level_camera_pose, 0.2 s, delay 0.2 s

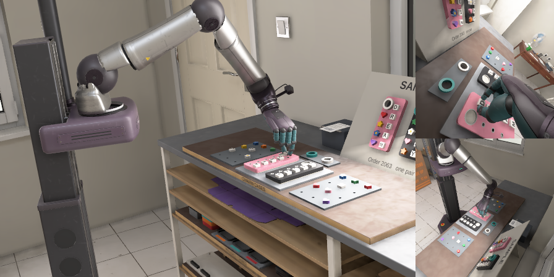R 193 573 1692, 0 100 0, 48 0 -88, 5, tips 15 33 125, 16 61 126, 7 45 62, -10 43 56, -22 42 51. Base. Camera 639, -3 29 96, 99 10 0
R548643673500600500548500412005t500500500i500500500m500500500r500500500l500500500 B500500500

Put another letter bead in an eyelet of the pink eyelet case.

R549645673500600500548500412000t501511497i502488496l501499501
